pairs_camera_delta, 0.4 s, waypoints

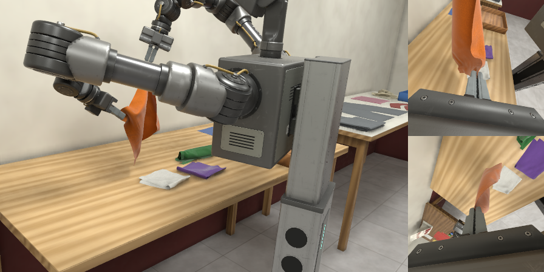R -200 -248 1314, -36 93 6, 92 33 23, 2. L -269 -67 1199, 51 43 74, 73 23 -64, 2. Base. Camera 1346, 7 -96 -28

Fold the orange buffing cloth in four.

R: position x=+11 y=+12 z=+11 rotation rx=-5.9 ry=+10.1 rz=-1.5 grip=-2 | L: position x=-5 y=-21 z=-20 rotation rx=-8.9 ry=-7.2 rz=+5.8 grip=-2 | base forward=+0 left=+0 turn_left=+0.0
